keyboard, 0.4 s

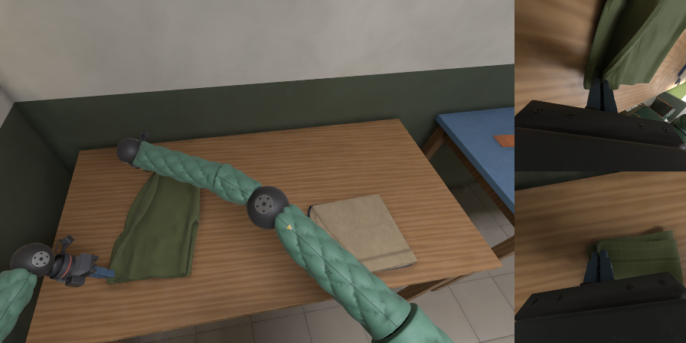R -368 880 702, 12 88 45, 97 -20 13, 3. L -427 881 265, 56 82 10, 81 -57 14, 3. Base. Camera 913, 3 79 61, 100 -3 0

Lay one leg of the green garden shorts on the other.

R> d2 f1 w1 l1 x2 L> a1 l1 x3
